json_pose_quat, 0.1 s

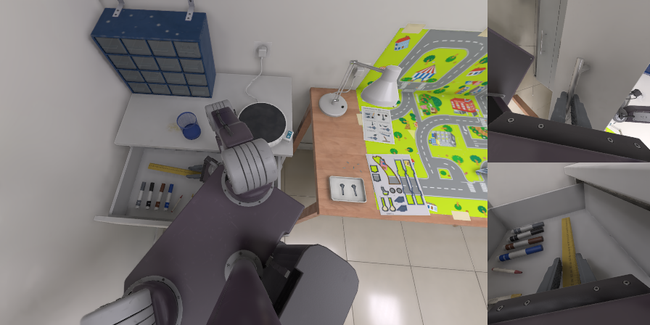R 375 -160 22, 77 40 -50, 46 -89 0, 31. L 158 59 47, 17 -82 -55, 29 -49 82, 12. Camera -26 -47 937, 22 -31 -92, -81 -58 0
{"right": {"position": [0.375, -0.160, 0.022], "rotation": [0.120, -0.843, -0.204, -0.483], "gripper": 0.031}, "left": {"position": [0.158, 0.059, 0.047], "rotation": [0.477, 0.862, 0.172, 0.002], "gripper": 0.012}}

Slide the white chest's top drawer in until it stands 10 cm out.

{"right": {"position": [0.366, -0.150, 0.041], "rotation": [0.121, -0.842, -0.205, -0.485], "gripper": 0.000}, "left": {"position": [0.158, 0.060, 0.047], "rotation": [0.475, 0.863, 0.172, 0.000], "gripper": 0.000}}
